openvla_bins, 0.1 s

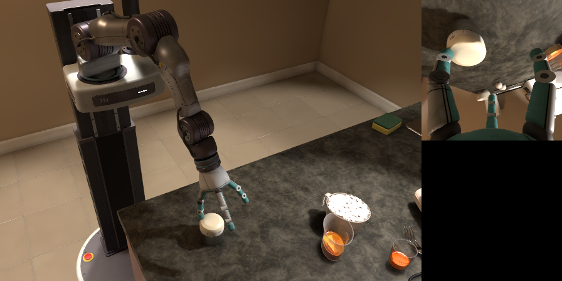R 36 178 910, 31 91 27, 88 -17 -44, 119, tips 0 -68 123, 59 34 123, -59 34 123. Camera 1696, 1 -80 -60

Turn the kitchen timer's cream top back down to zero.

128 125 124 129 130 129 255 128 128 128 128 128 128 128 128 128
